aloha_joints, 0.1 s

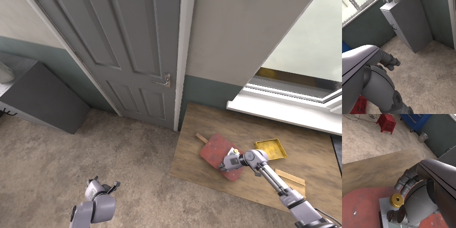R joints -28 38 98 75 -67 -94, 203 -375 60, -1 -1 -100, 9 100 -1, 41, tips 15 19 124, 23 75 125, 5 75 125, -11 41 63, -27 37 57. L joints -32 26 130 164 75 -107, 294 325 179, 12 1 -99, -61 -79 -9, 96, tips 15 12 123, 26 -105 124, 5 -106 125, -16 -106 122, -40 -102 103. Torso joints 659. Base. Head -15 63. Camera 221 -16 953, 44 -12 -89, -26 -97 0
[-0.553, 0.455, 2.262, 2.864, 1.316, -1.863, 1.00, 0.015, 0.012, 0.123, 0.026, -0.105, 0.124, 0.005, -0.106, 0.125, -0.016, -0.106, 0.122, -0.040, -0.102, 0.103, -0.487, 0.669, 1.712, 1.315, -1.168, -1.648, 0.43, 0.015, 0.019, 0.124, 0.023, 0.075, 0.125, 0.005, 0.075, 0.125, -0.011, 0.041, 0.063, -0.027, 0.037, 0.057, 0.659, 0.000, 0.000, 0.000, -0.261, 1.099]

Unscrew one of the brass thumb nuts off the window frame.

[-0.553, 0.454, 2.262, 2.861, 1.316, -1.863, 1.00, 0.015, 0.012, 0.123, 0.026, -0.105, 0.124, 0.005, -0.106, 0.125, -0.016, -0.106, 0.122, -0.040, -0.102, 0.103, -0.654, 0.697, 1.799, 1.302, -0.752, -1.249, 0.43, 0.015, 0.018, 0.124, 0.023, 0.075, 0.125, 0.005, 0.075, 0.125, -0.012, 0.040, 0.065, -0.027, 0.037, 0.059, 0.659, 0.000, 0.000, 0.000, -0.260, 1.099]
